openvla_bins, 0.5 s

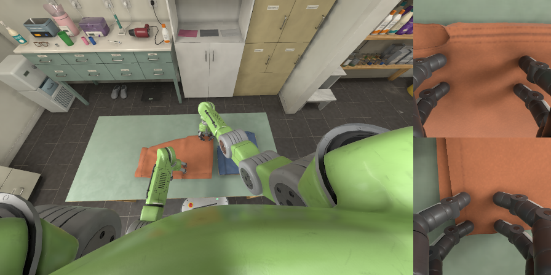R -1 -1 960, 0 62 78, -100 1 -1, 23, tips 19 -20 147, 18 20 147, -18 21 147, -18 -18 146. L -187 198 859, 0 45 89, -100 -2 1, 78, tips 18 47 146, 18 -47 147, -18 -47 146, -18 47 147. Base. Head -12 63. Camera 874, 0 -45 -89

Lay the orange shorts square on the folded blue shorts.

136 129 127 128 128 128 47 128 128 128 128 128 128 128 127 128 128 127 128 128 128 128 128 128 128 159 128 128 128 128 128 128 128 128 128 128 129 128 128 128 128 128 128
